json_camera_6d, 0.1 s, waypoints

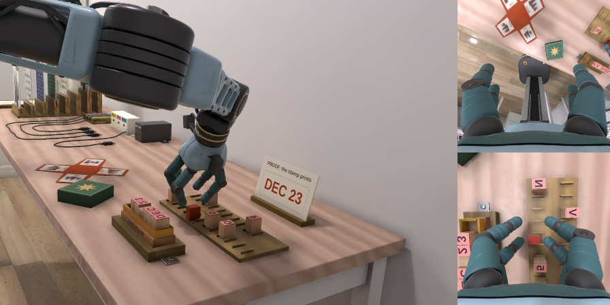R -74 77 882, -30 77 57, 84 -7 54, 32, tips 19 -24 131, 19 24 131, -19 24 131, -19 -24 131. L -359 -241 971, -6 97 24, 85 18 -50, 112, tips 19 66 131, 19 -66 131, -19 -66 131, -19 66 131. Camera 348, 6 -97 -24
{"right": {"position": [-0.074, 0.077, 0.882], "rotation": [-0.457, -0.635, 0.623, 0.838, -0.074, 0.541], "gripper": 0.032, "thumb": [0.019, -0.024, 0.131], "index": [0.019, 0.024, 0.131], "middle": [-0.019, 0.024, 0.131], "ring": [-0.019, -0.024, 0.131]}, "left": {"position": [-0.359, -0.241, 0.971], "rotation": [0.528, -0.169, 0.832, 0.847, 0.179, -0.501], "gripper": 0.112, "thumb": [0.019, 0.066, 0.131], "index": [0.019, -0.066, 0.131], "middle": [-0.019, -0.066, 0.131], "ring": [-0.019, 0.066, 0.131]}}

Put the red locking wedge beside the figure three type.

{"right": {"position": [-0.075, 0.089, 0.885], "rotation": [-0.471, -0.632, 0.616, 0.831, -0.084, 0.550], "gripper": 0.032, "thumb": [0.019, -0.024, 0.131], "index": [0.019, 0.023, 0.131], "middle": [-0.019, 0.024, 0.131], "ring": [-0.019, -0.023, 0.130]}, "left": {"position": [-0.359, -0.241, 0.971], "rotation": [0.528, -0.170, 0.832, 0.847, 0.178, -0.501], "gripper": 0.112, "thumb": [0.019, 0.066, 0.131], "index": [0.019, -0.066, 0.131], "middle": [-0.019, -0.066, 0.131], "ring": [-0.019, 0.066, 0.131]}}
